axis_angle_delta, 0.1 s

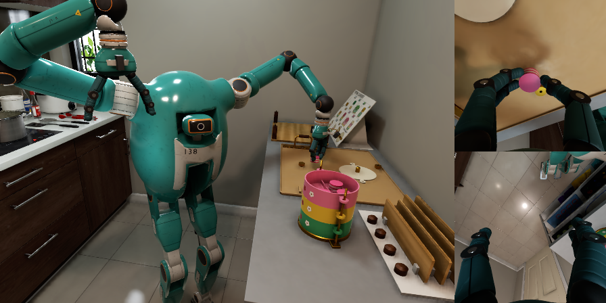R 288 -301 357, 0 0 -100, 0 100 0, 126, tips 0 -75 146, 12 74 147, -12 74 147. L 261 517 62, 0 -1 -100, 22 -98 1, 28, tips 0 24 145, 12 -18 146, -12 -25 146. Base. Camera 989 -461 519, -77 53 -36, 56 83 3

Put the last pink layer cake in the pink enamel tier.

right position: 0.1 0.0 0.0
left position: 2.5 -3.0 3.3; rotation: 0.00 0.00 -1.00 0.5; gripper: 1.3; thumb: 0.0 -0.5 -0.2; index: 0.0 0.5 -0.1; middle: 0.0 0.5 -0.1
base: 0.0 0.0 0.0
